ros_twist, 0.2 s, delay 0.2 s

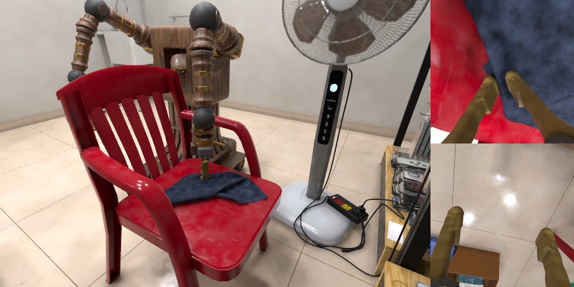R 475 -239 453, 0 0 -100, 0 100 0, 100. L 420 372 378, 0 -1 -100, 75 66 0, 12. Camera 987 797 826, -75 -50 -42, -56 83 0

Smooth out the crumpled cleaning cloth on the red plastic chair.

right_twist: {linear: {x: 0.000, y: 0.000, z: 0.000}, angular: {x: 0.00, y: 0.00, z: 0.00}}
right_gripper: {position: 0.100}
left_twist: {linear: {x: -0.002, y: 0.000, z: 0.000}, angular: {x: 0.03, y: -0.02, z: -0.04}}
left_gripper: {position: 0.006}
